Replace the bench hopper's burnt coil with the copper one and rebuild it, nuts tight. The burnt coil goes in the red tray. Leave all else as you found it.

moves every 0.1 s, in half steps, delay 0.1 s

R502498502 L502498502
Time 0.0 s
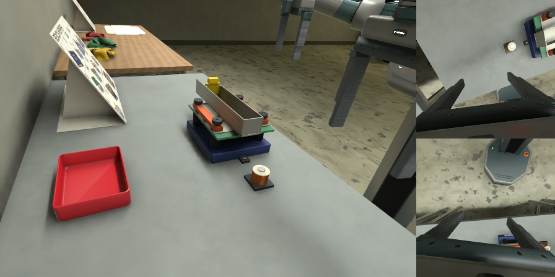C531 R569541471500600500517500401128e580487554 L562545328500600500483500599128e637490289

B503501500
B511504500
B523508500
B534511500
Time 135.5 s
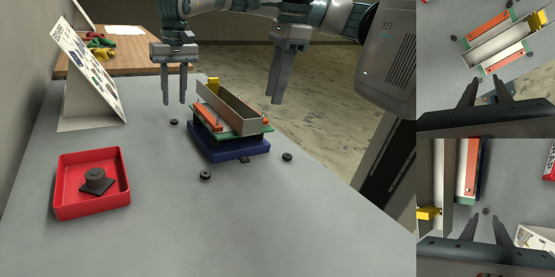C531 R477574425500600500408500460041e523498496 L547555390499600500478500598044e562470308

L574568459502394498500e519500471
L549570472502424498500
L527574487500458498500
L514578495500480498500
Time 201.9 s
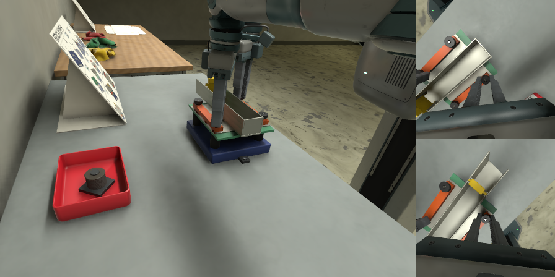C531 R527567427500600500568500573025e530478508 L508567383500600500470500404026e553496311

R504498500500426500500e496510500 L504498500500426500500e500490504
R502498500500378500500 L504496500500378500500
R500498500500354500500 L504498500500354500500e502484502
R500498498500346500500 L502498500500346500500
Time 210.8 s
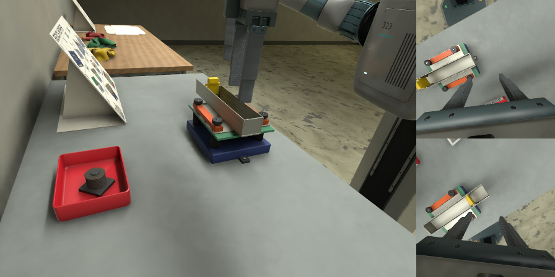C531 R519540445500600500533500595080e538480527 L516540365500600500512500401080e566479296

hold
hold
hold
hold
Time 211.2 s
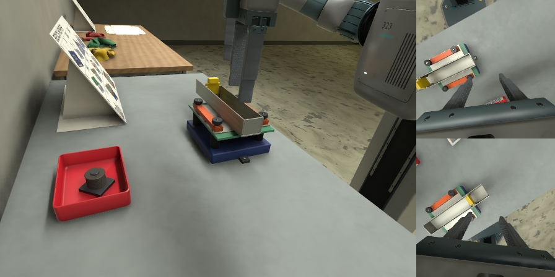C531 R519540445500600500533500595080e538480527 L516540365500600500512500401080e566479296

done
